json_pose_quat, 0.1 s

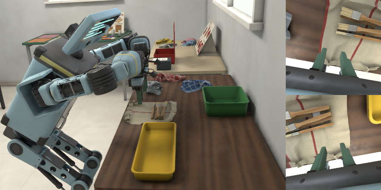R 473 -81 103, 5 1 -100, 0 -100 -1, 34. L 478 97 103, 5 1 -100, -1 -100 -1, 34. Base. Camera 674 -1431 645, -13 93 -35, 99 11 -6
{"right": {"position": [0.473, -0.081, 0.103], "rotation": [0.003, -1.000, 0.001, -0.023], "gripper": 0.034}, "left": {"position": [0.478, 0.097, 0.103], "rotation": [0.004, -1.000, 0.005, -0.026], "gripper": 0.034}, "base": [0.000, 0.000, 0.000]}

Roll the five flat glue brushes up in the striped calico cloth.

{"right": {"position": [0.512, -0.082, 0.107], "rotation": [0.002, -1.000, 0.001, -0.010]}, "left": {"position": [0.517, 0.097, 0.108], "rotation": [0.005, -1.000, 0.005, -0.012]}}
